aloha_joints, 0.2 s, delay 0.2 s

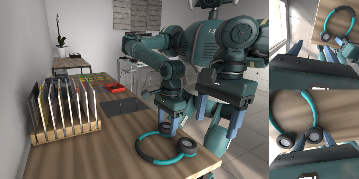R joints 88 -2 -102 81 -90 77 -85, 414 90 805, 0 0 -100, -21 -98 0, 59. L joints 86 56 -80 109 -90 97 -140, 436 249 909, 0 0 -100, -22 -98 0, 76. Torso joints 317. Base. Camera 790 375 1105, -59 -74 -33, -78 62 2
[1.494, 0.976, -1.396, 1.894, -1.573, 1.686, -2.446, 0.69, 1.533, -0.036, -1.784, 1.406, -1.574, 1.352, -1.478, 0.53, 0.317, 0.000, 0.000, 0.000]

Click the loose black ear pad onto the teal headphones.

[1.495, 0.974, -1.396, 1.886, -1.570, 1.688, -2.452, 0.69, 1.509, -0.043, -1.803, 1.389, -1.587, 1.332, -1.485, 0.44, 0.315, 0.000, 0.000, 0.000]
